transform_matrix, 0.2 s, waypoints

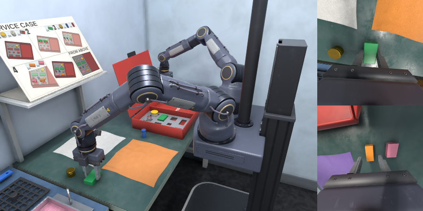R 557 -406 69, 0 1 -100, 100 -6 0, 49. L 466 483 23, 0 0 -100, -99 -13 0, 39. Base. Camera -101 1014 657, 41 -81 -42, -90 -44 -3
right matrix: 0.056 0.998 -0.002 0.557 0.998 -0.056 0.007 -0.406 0.006 -0.002 -1.000 0.069; gripper: 0.049
left matrix: 0.127 -0.992 -0.001 0.466 -0.992 -0.127 -0.001 0.483 0.001 0.001 -1.000 0.023; gripper: 0.039
base: 0.000 0.000 0.000

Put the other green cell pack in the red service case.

right matrix: 0.056 0.998 -0.002 0.557 0.998 -0.056 0.007 -0.406 0.007 -0.002 -1.000 0.069
left matrix: 0.127 -0.992 -0.001 0.466 -0.992 -0.127 -0.001 0.483 0.001 0.001 -1.000 0.043; gripper: 0.036
